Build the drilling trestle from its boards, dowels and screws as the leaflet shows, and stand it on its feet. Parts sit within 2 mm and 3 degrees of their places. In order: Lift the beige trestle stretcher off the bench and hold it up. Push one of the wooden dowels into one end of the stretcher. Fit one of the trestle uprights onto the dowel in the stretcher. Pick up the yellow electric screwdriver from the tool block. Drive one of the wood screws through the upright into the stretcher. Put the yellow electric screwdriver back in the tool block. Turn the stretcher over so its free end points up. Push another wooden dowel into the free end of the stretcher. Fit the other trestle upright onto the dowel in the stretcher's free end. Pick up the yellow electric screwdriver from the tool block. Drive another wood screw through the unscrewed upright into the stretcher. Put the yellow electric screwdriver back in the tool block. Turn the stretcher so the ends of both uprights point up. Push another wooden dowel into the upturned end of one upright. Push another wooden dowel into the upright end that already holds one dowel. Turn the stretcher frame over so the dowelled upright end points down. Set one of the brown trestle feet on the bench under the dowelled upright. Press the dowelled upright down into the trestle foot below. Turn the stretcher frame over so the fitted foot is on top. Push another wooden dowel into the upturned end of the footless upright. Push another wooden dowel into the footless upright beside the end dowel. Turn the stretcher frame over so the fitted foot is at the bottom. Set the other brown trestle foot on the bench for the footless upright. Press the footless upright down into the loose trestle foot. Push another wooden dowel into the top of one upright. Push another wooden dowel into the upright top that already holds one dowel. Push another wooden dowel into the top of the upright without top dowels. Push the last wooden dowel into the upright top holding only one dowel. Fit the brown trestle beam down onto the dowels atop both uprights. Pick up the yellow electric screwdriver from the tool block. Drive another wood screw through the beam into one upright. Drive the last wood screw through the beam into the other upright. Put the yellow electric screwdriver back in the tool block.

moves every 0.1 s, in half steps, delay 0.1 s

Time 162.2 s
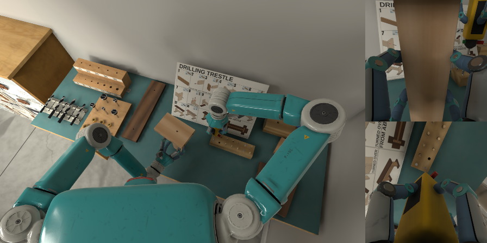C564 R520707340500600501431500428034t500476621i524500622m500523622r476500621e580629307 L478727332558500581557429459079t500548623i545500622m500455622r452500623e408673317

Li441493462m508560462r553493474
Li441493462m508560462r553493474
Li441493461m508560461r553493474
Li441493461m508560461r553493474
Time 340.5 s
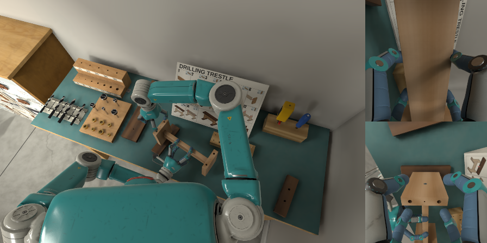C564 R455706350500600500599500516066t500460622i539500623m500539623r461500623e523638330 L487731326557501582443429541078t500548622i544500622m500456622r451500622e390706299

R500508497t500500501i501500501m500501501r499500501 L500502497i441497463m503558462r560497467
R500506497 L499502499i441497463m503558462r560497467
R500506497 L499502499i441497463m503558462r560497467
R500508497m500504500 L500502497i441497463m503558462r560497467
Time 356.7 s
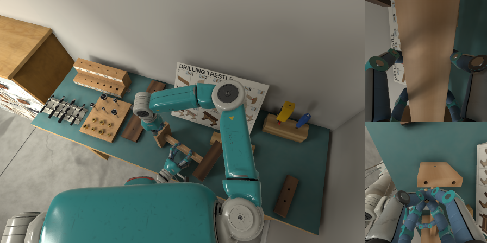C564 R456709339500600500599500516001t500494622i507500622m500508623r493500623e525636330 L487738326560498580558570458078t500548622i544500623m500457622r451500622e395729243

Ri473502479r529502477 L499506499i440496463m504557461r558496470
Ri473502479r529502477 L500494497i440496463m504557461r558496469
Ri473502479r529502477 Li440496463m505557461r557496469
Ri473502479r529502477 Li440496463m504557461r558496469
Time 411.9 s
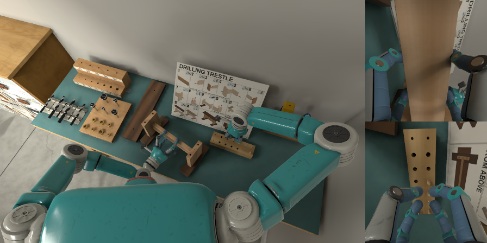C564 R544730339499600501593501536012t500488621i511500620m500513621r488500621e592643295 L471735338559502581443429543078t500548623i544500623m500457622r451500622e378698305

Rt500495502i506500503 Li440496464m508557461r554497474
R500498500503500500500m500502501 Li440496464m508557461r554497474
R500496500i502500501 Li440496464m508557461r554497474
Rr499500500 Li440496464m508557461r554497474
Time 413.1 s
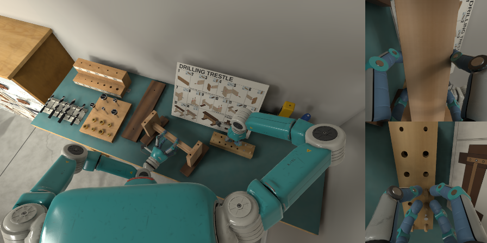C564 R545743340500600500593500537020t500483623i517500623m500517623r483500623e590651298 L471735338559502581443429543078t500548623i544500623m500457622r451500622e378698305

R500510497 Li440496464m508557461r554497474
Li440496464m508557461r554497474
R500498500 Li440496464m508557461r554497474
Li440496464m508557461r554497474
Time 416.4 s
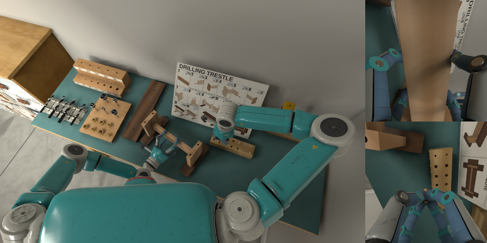C564 R524713329500600500596500527001t500493622i506500622m500508623r491500623e586638302 L471735338559502581443429542078t500548623i544500623m500457622r451500622e378698305

R436468466500508500500t499520486m498469475e464486537 Li440496464m508557461r554497474
R433466464500508500500t499520486m498469475 Li440496464m508557461r554497474
R427464461500510500500t499520486m498469475 Li440496464m508557461r554497474
R423466460500510500500t499520486m498469475 Li440496464m508557461r554497474
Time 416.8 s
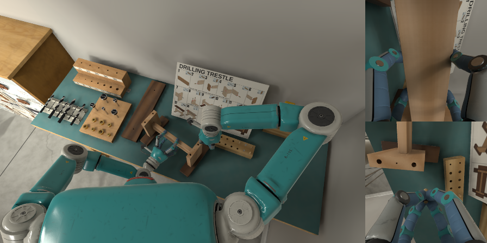C564 R509705321500600500598500520001t500493622i506500622m500508623r492500623e577635311 L471735338559502581443429542078t500548623i544500623m500457622r451500622e378698305

R429474462500508500500t499520486m498469475 Li440496464m508557461r554497474
R443488467499506501500t499520486m498469475 Li440496464m508557461r554497474
R462500476499504501500t499520486m498469475 Li440496464m508557461r554497474
R481506488t499520486m498469475 Li440496464m508557461r554497474
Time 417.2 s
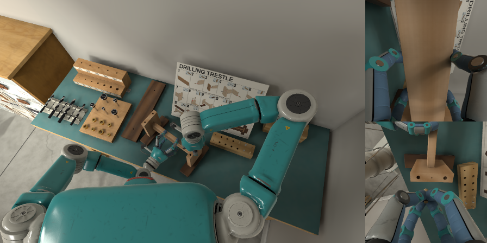C564 R495702314500600499599500515001t500493622i506500622m500508623r492500623e565635319 L471735338559502581443429542078t500548623i544500623m500457622r451500622e378698305

R493508496500502500500t499520486m498469475 Li440496464m508557461r554497474
Rt499520486m498469475 Li440496464m508557461r554497474
R501500499t499520486m498469475 Li440496464m508557461r554497474
Rt499520486m498469474 Li440496464m508557461r554497474
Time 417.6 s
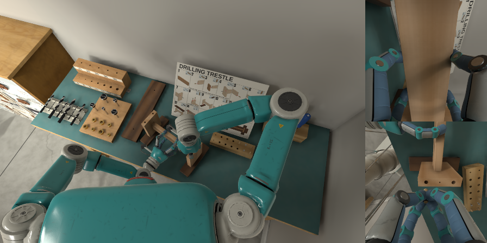C564 R493703313500600499599500514001t500493622i506500622m500508623r492500623e564636320 L471735338559502581443429542078t500548623i544500623m500457622r451500622e378698305

R500498497t499520486i474501479m498469474 Li440496464m508557461r554497474
R500500497t499520486m498469474 Li440496464m508557461r554497474
R500502497t499520486m497469475 Li440496464m508557461r554497474
R500506497t499520486m497469475 Li440496464m508557461r554497474
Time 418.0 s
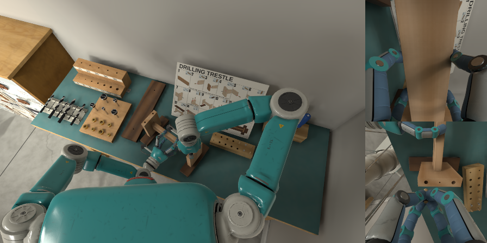C564 R493704313500600499599500514001t500493622i506500622m500508623r492500623e564636320 L471735338559502581443429542078t500548623i544500623m500457622r451500622e378698305

R499508499t499520486m497469475r532501474 Li440496464m508557461r554497474
R500508500t499520486m497469475e499500501 Li440496464m508557461r554497474
R501508499t499520486m497469475 Li440496464m508557461r554497474
R500506497t499520486m497469474r531501474 Li440496464m508557461r554497474
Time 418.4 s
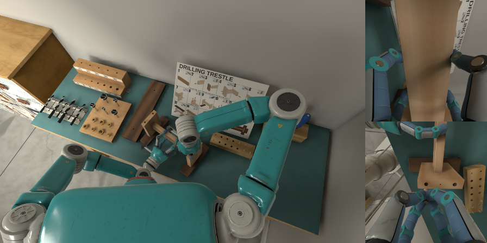C564 R493706313500600499599500514001t500493622i506500622m500508623r492500623e564637320 L471735338559502581443429542078t500548623i544500623m500457622r451500622e378697305

R500508497t499520486i474501480m497469475r531501474 Li440496464m508557461r554497474
R500508497t499520486i474501480m497469474 Li440496464m508557461r554497474
R499508499t499520486m497469474 Li440496464m508557461r554497474
R499506499t499520486i474501480m497469474r532501473 Li440496464m508557461r554497474
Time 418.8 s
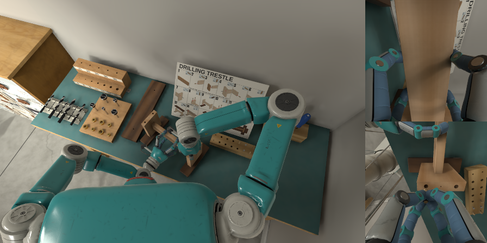C564 R493708313500600499599500514001t500493622i506500622m500508623r492500623e563639321 L471735338559502581443429542078t500548623i544500623m500457622r451500622e378697305

R501508499t499520486i474501480m497469474r532501473 Li440496464m508557461r554497474
R501508499t499520486i474501480m497469474 Li440496464m508557461r554497474
R500508497t499520486i474501480m497469474r531501474 Li440496464m508557461r554497474
R500508497t499520486i474501480m497469474r531501474 Li440496464m508557461r554497474
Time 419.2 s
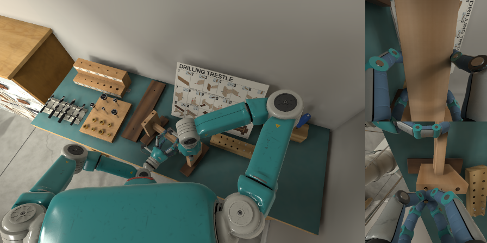C564 R493710313500600499599500514001t500493622i506500622m500508623r492500623e563640321 L471735338559502581443429542078t500548623i544500623m500457622r451500622e378697305

R500510497t499520486i474501480m497469474r532501473 Li440496464m508557461r554497474
R501510496t499520486i474501480m497469475r531501474 Li440496464m508557461r554497474
R501512496t499520486i474501480m497469475r531501474 Li440496464m508557461r554497474
R501514496t499520486i474501480m497469475r531501474 Li440496464m508557461r554497474
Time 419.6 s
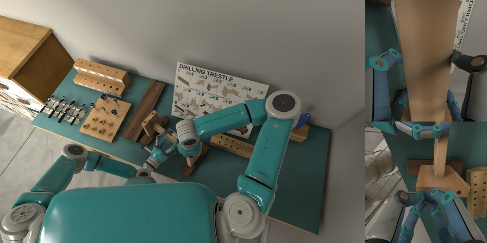C564 R493712313500600499599500514001t500493623i507500622m500508623r492500623e563641321 L472735338559501581443429542078t500548623i544500623m500457622r451500622e378697305

R501496499500500500500t499520486i474501480m497469475r531501474 Li440496464m508557461r554497474
Rt499520486i474501480m497469475r531501474 Li440496464m508557461r554497474
Rt499520486i474501480m497469475r531501474 Li440496464m508557461r554497474
Rt499520486i474501480m497469475r531501474 Li440496464m508557461r554497474
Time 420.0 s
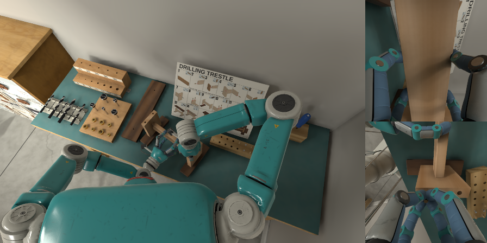C564 R493712314500600499599500514001t500493623i507500623m500508623r492500623e563641321 L472735338559502581443429543078t500548623i544500623m500457622r451500622e378697305

R500496497t499520486i474501480m497469475r531501474 Li440496464m508557461r554497474
Rt499520486i474501480m497469475r531501474 Li440496464m508557461r554497474
Rt499516490i479501486m498475482r525501482 Li440496464m508557461r554497474
R501498496t500505497i492500496m499491495r509500495 Li440496464m508557461r554497474
Rt500499500i501500500m500501500r499500500 Li440496464m508557461r554497474
Rt500498500i502500500m500502500r498500500 Li440496464m508557461r554497474
R500496497t500497500i503500500m500503500r497500500 Li440496464m508557461r554497474
R500494497t500496499i503500499m500504499r496500499 Li440496464m508557461r554497474
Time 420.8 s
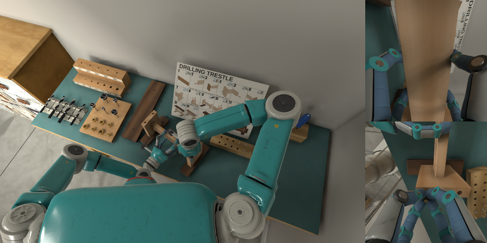C564 R493712313500600499599500514007t500490623i510500623m500510623r490500623e563641321 L472735338559501581443429542078t500548623i544500623m500457622r451500622e378697305

R500492497t500487499i513500499m500512499r488500500 Li440496464m508557461r554497474
R501484499t500481500i522500499m500519500r481500500 Li440496464m508557461r554497474
R500476497t500479500i523500500m500522500r478500500 Li440496464m508557461r554497474
R494476497r484500500 Li440495464m508557461r554497474
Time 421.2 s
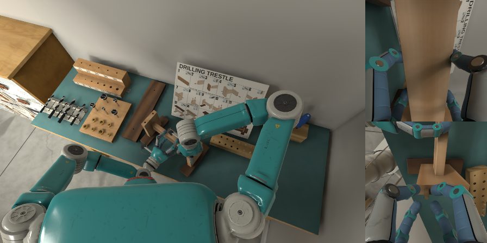C564 R493710313500600499599500514032t500476623i523500623m500522623r478500623e563640321 L472735338559502581443429542078t500548623i544500623m500457622r451500622e378697305

R489480498m500510500 Li440495464m508557461r554497474
R481486497t500497500i503500500 Li440495464m508557461r554497474
R476492494 Li440495464m508557461r554497474
R473496494 Li440495464m508557461r554497474
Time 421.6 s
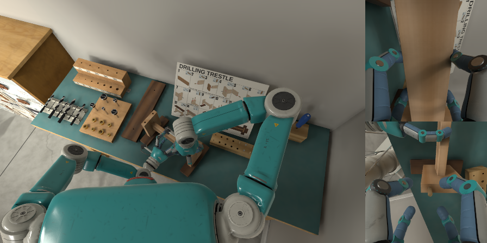C564 R490707313500600499599500514056t500465623i535500623m500535623r466500623e560638323 L471735338559502581443429542078t500548623i544500623m500457622r451500622e378697305

R473498494 Li440495464m508557461r554497474
R480498495 Li440495464m508557461r554497474
R487500496 Li440495464m508557461r554497474
Li440495464m508557461r554497474
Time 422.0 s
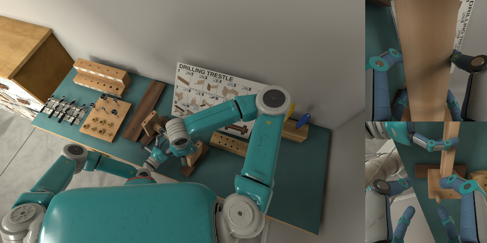C564 R485707312500600499599500514056t500465623i535500623m500535623r465500623e555639325 L471735338559502581443429542078t500548623i544500623m500457622r451500622e378697305

R497500497 Li440495464m508557461r554497474
Li440495464m508557461r554497474
Li440495464m508557461r554497474
Li440495464m508557461r554497474
R500502500 Li440495464m508557461r554497474
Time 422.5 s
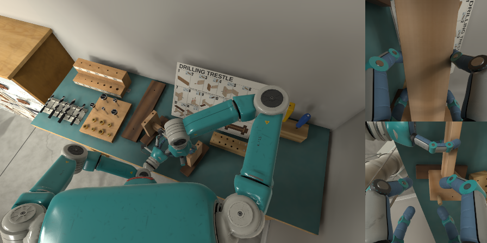C564 R485707312500600499599500514056t500465623i535500623m500535623r465500623e554639325 L471735338559502581443429542078t500548623i544500623m500457622r451500622e378697305

R500506500 Li440495464m508557461r554497474
R500510500 Li440495464m508557461r554497474
R499512499 Li440495464m508557461r554497474
R500512497 Li440495464m508557461r554497474
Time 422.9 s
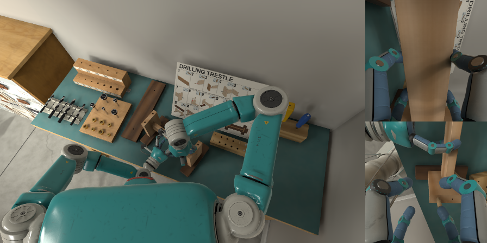C564 R485709312500600499599500514056t500465623i535500623m500535622r465500623e554641325 L471735338559502581443429542078t500548623i544500623m500457622r451500622e378697305

R500518497 Li440495464m508557461r554497474
R499522499m500500502 Li440495464m508557461r554497474
R499524499m500500503 Li440495464m508557461r554497474
R500528497m500500504 Li440495464m508557461r554497474
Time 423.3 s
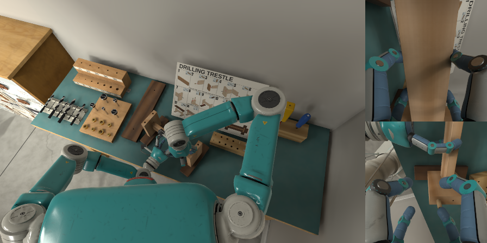C564 R485711312502600500599498514057t500465623i535500623m500535620r465500623e553642325 L471735338559501581443429542078t500548623i544500623m500457622r451500622e378697305

R500530497 Li440495464m508557461r554497474
R499530499m500501505 Li440495464m508557461r554497474
R499530499m500501506 Li440495464m508557461r554497474
R499528499 Li440495464m508557461r554497474
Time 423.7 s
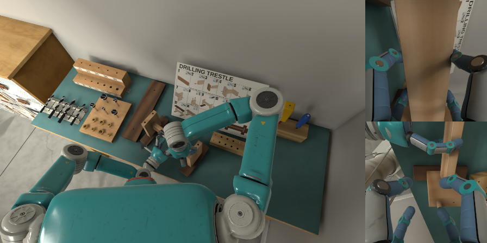C564 R485712312503600501599497514056t500465623i535500623m500534620r465500623e552643326 L471735338559501581443429542078t500548623i544500623m500457622r451500622e378697305

Rm500502507 Li440495464m508557461r554497474
Li440495464m508557461r554497474
Rm500503507 Li440495464m508557461r554497474
Rm500503507 Li440495464m508557461r554497474
R499528499m500504507 Li440495464m508557461r554497474
R499530499m500504507 Li440495464m508557461r554497474
R499532499 Li440495464m508557461r554497474
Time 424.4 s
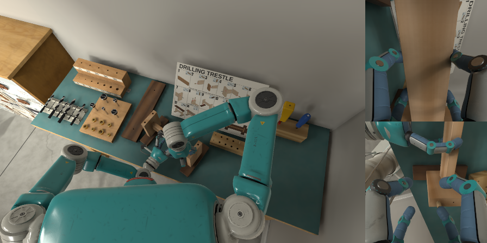C564 R485712312504600501599496514055t500465623i535500623m500534622r465500623e552643326 L471735338559502581443429542078t500548623i544500623m500457622r451500622e378697305

R500534497 Li440495464m508557461r554497474
Rm500504506 Li440495464m508557461r554497474
Li440495464m508557461r554497474
Rm500505506 Li440495464m508557461r554497474
Li440495464m508557461r554497474
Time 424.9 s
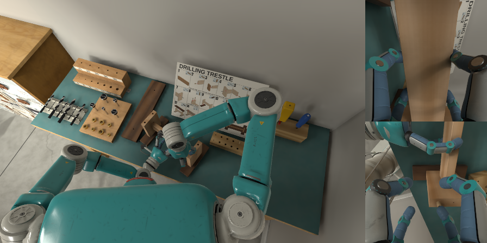C564 R485712312504600501599495514055t500465623i535500623m500534622r465500623e552643326 L471735338559502581443429542078t500548623i544500623m500457622r451500622e378697305

R500530497t500504500i496500500m500498503r504500500 Li440495464m508557461r554497474
R500514497t500511500i489500500m500488501r512500500 Li440495464m508557461r554497474
R500496497t500511500i489500500 Li440495464m508557461r554497474
R499490499t500511500i489500500m500488500r512500500 Li440495464m508557461r554497474
R499486499t500510500i489500500m500487499r510500500 Li440495464m508557461r554497474
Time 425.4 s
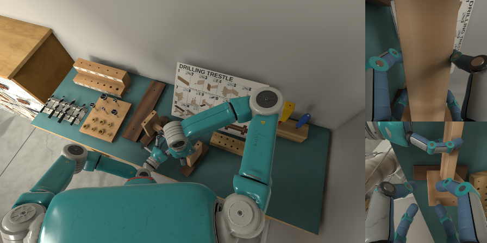C564 R485712312502600500599498514039t500475623i526500623m500527624r475500623e552642326 L471735338559502581443429542078t500548623i544500623m500457622r451500622e378698305

R500476497t500511496i484500494m500483493r516500494e507482495 Li440495464m508557461r554497474
R503468497t500502500i498500500m500497500r503500500 Li440495464m508557461r554497474
R516472503500498500500t500507497i489500495m500489495r511500495 Li440495464m508557461r554497474
R533480511500496500500t500519489i475500483m500475483r525500483 Li440495464m508557461r554497474
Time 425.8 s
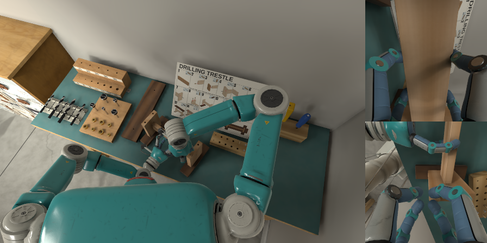C564 R485707312500600499599500514017t500484621i515500621m500514621r486500621e554639325 L471735338559502581443429543078t500548623i544500623m500457622r451500622e378698305

R549490515500496500500t500501499i498500499m500497499r503500499 Li440495464m508557461r554497474
R559500518500494500500t500510495i485500492m500484491r515500491 Li440495464m508557461r554497474
R569508522500494500500t500491506i511500507m500510506r489500507 Li440495464m508557461r554497474
R576510526500492500500t500493505 Li440495464m508557461r554497474
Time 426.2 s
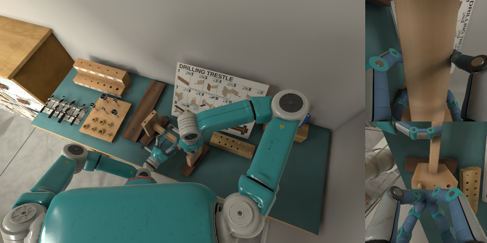C564 R498706317500600499598500518003t500491619i507500618m500507619r494500618e569637317 L471735338559502581443429542078t500548623i544500623m500457622r451500622e378698305

R585512528501492501500i510500505r490500505e572492444 Li440495464m508557461r554497474
R591514531501492501500 Li440495464m508557461r554497474
R591520531500490500500t500499500 Li440495464m508557461r554497474
R591528531501490499500r499500500 Li440495464m508557461r554497474
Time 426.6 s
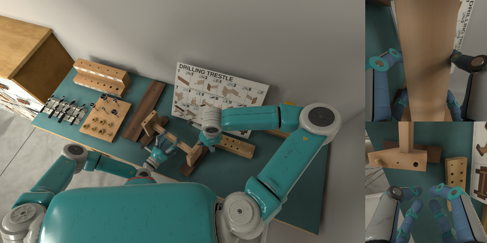C564 R515709324499600500597501524019t500483623i516500623m500516623r484500623e581636307 L471735338559502581443429542078t500548623i544500623m500457622r451500622e378697305

R586536530501490499500 Li440495464m508557461r554497474
R585544528500490500500 Li440495464m508557461r554497474
R582550529500492500500 Li440495464m508557461r554497474
R581550527501492499500 Li440495464m508557461r554497474
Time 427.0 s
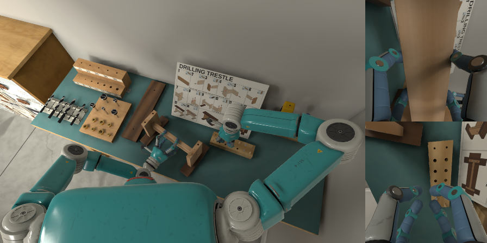C564 R535718331500600500595500531020t500483623i517500623m500516623r484500623e591638296 L471735338559502581443429542078t500548623i544500623m500457622r451500622e378697305

R572544525501492499500 Li440495464m508557461r554497474
R562538521500492500500e509504487 Li440495464m508557461r554497474
R545526513500494500500 Li440495464m508557461r554497474
R526514507 Li440495464m508557461r554497474
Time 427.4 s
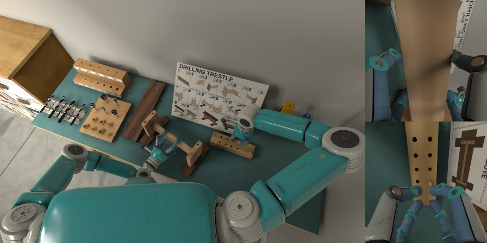C564 R551729336500600500593500537020t500483623i517500623m500516623r484500623e595640291 L471735338559502581443429542078t500548623i544500623m500457622r451500622e378697305

R510506501 Li440495464m508557461r554497474
R501500499 Li440495464m508557461r554497474
Li440495464m508557461r554497474
Li440495464m508557461r554497474
R499498499 Li440495464m508557461r554497474
R499510499 Li440495464m508557461r554497474
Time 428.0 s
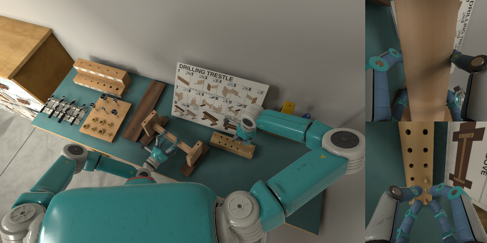C564 R552730337500600500593500537020t500483623i517500623m500516623r484500623e595641290 L471735338559502581443429542078t500548623i544500623m500457622r451500622e378697305

R499524499 Li440495464m508557461r554497474
R500540497500498500500 Li440495464m508557461r554497474
R500550497 Li440495464m508557461r554497474
R500546497 Li440495464m508557461r554497474
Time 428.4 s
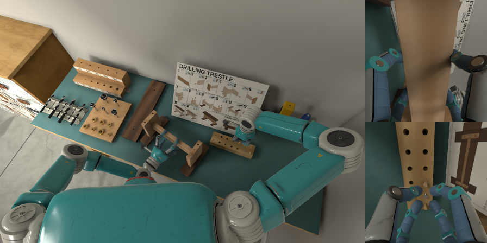C564 R552737337500600500593500538020t500483623i517500623m500516623r484500623e594646293 L471735338559502581443429542078t500548623i544500623m500457622r451500622e378697305

R500534497 Li440495464m508557461r554497474
R501522499 Li440495464m508557461r554497474
R500512497 Li440495464m508557461r554497474
R499504499 Li440495464m508557461r554497474
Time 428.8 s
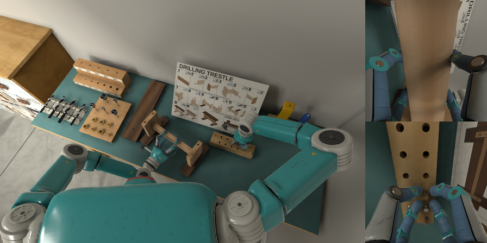C564 R552744337500600500593500538020t500483623i517500623m500516623r484500623e593649294 L471735338559502581443429542078t500548623i544500623m500457622r451500622e378697305

Li440495464m508557461r554497474
Li440495464m508557461r554497474
Li440495464m508557461r554497474
Rt500504500i496500500m500496500r504500500 Li440495464m508557461r554497474
Rt500505500m500495500r505500500 Li440495464m508557461r554497474
Rt500505500i495500500m500495500 Li440495464m508557461r554497474
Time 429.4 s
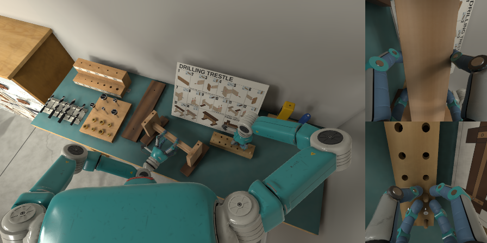C564 R552745337500600500593500538015t500486623i515500623m500514623r486500623e593650294 L471735338559502581443429543078t500548623i544500623m500457622r451500622e378697305

Rt500505500i495500500m500495500r505500500 Li440495464m508557461r554497474
Rt500505500i495500500m500495500r505500500 Li440495464m508557461r554497474
Rt500505500i495500500m500495500r505500500 Li440495464m508557461r554497474
Rt500505500i495500500m500494500r506500500 Li440495464m508557461r554497474
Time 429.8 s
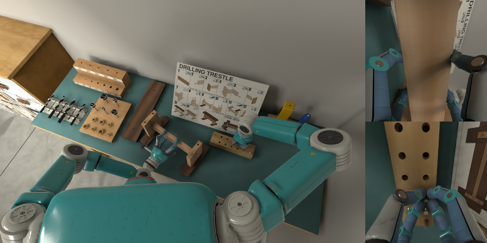C564 R552745337500600500593500538006t500491624i510500623m500510624r490500624e593650294 L471735338559502581443429543078t500548623i544500623m500457622r451500622e378697305

Rt500501499i498500499m500498499r502500499 Li440495464m508557461r554497474
Rt500509494i487500492m500486491r513500492 Li440495464m508557461r554497474
Rt500517488i477500483m500475481r524500482 Li440495464m508557461r554497474
Rt500522484i470500476m500469474r531500475 Li440495464m508557461r554497474
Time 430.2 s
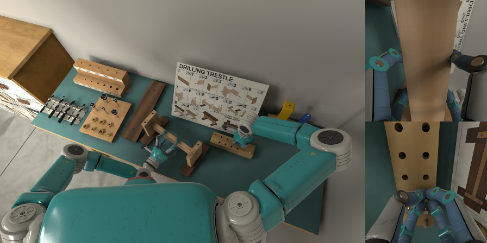C564 R552745337500600500593500538003t500492623i508500623m500509624r492500623e593649294 L471735338559502581443429542078t500548623i544500623m500457622r451500622e378697305

Ri472500477m500470476 Li440495464m508557461r554497474
Rr529500476 Li440495464m508557461r554497474
R500492497t500520486 Li440495464m508557461r554497474
R500484497 Li440495464m508557461r554497474
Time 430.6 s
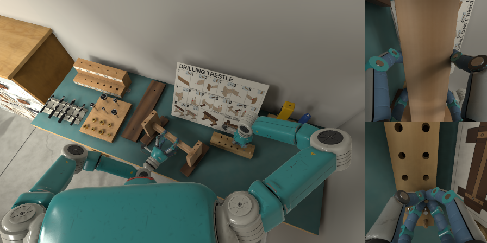C564 R552745337500600500593500538001t500493622i507500622m500508623r492500623e593649294 L471735338559502581443429542078t500548623i544500623m500457622r451500622e378697305

R500472500 Li440495464m508557461r554497474
R500462500 Li440495464m508557461r554497474
R500454497 Li440495464m508557461r554497474
R496448496 Li440495464m508557461r554497474
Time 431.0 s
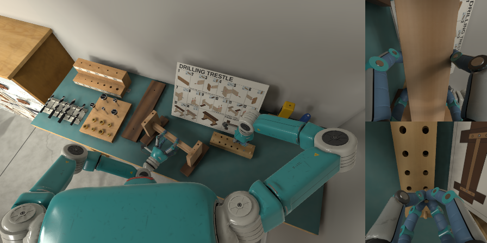C564 R552737337500600500593500538001t500493622i507500622m500508623r492500623e594645292 L471735338559502581443429542078t500548623i544500623m500457622r451500622e378697305

R476454491500504500500 Li440495464m508557461r554497474
R454464488500508500500 Li440495464m508557461r554497474
R446468486500508500500 Li440495464m508557461r554497474
R443466483500508500500e487486520 Li440495464m508557461r554497474
